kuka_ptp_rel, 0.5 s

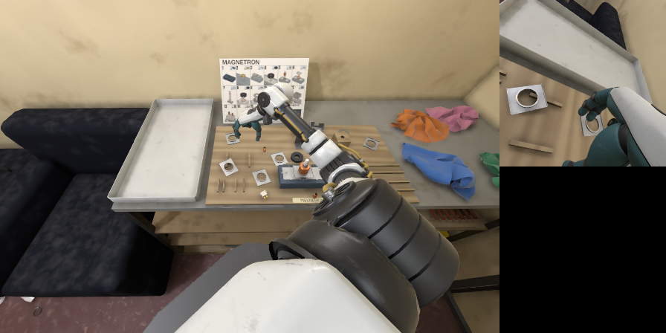R joints 16 47 94 67 -76 -30, 481 -416 124, 0 2 -100, 82 57 1, 64, tips 15 7 124, 23 86 125, 6 87 125, -10 40 66, -21 39 59. Torso joints 442. Base. Head -41 53. Camera 47 -54 677, 45 -39 -80, -65 -76 0

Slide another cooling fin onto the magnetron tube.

PTP_REL {A1 5.22, A2 -11.85, A3 -6.41, A4 -23.32, A5 3.11, A6 15.91}
GRIP(64.9)
